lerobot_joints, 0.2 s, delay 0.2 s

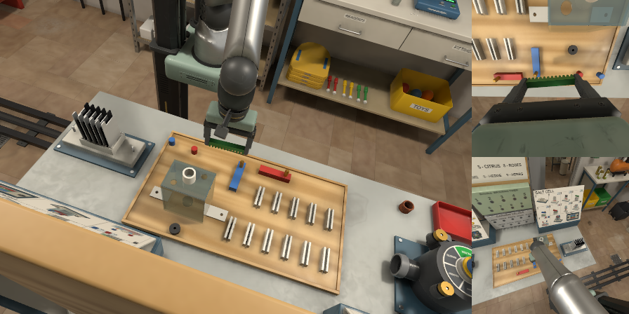R joints 46 22 -26 114 14 46 6, 213 -418 139, 1 0 -100, -100 -8 0, 93. Torso joints 575. Base. Camera 296 -895 757, -7 59 -81, 95 28 13
{"j1.pos": 45.9, "j2.pos": 22.3, "j3.pos": -26.0, "j4.pos": 114.1, "j5.pos": 13.6, "j6.pos": 46.2, "j7.pos": 5.7, "grip.pos": 85, "t1.pos": 575.1, "forward.pos": 0.0, "left.pos": 0.0, "turn_left.pos": 0.0}

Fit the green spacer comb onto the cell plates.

{"j1.pos": 54.6, "j2.pos": 19.1, "j3.pos": -29.6, "j4.pos": 116.1, "j5.pos": 12.3, "j6.pos": 47.9, "j7.pos": -4.3, "grip.pos": 76, "t1.pos": 575.1, "forward.pos": 0.1, "left.pos": 0.0, "turn_left.pos": 0.0}
